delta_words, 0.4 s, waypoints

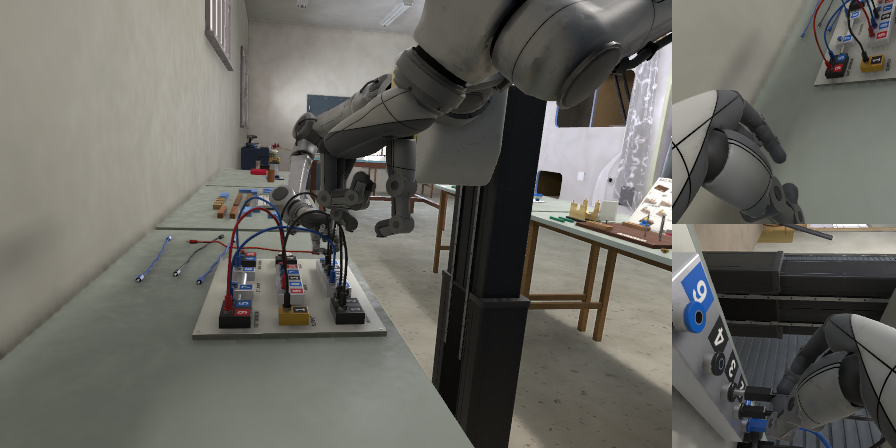R -6 303 1125, 13 56 -82, 98 -19 3, 0, tips 18 43 123, 19 59 125, 7 48 68, -11 47 60. L 36 97 449, 0 100 0, 80 0 -59, 12, tips 16 -31 122, 18 -71 123, 6 -47 80, -11 -44 71. Base. Camera 400, 1 20 98, 100 -5 0

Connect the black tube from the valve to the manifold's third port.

R down 5t504527486i506473481m500499500r500499500 L tipaway 0 open 1t501500500i500500500m500500500r500500500 B500500500
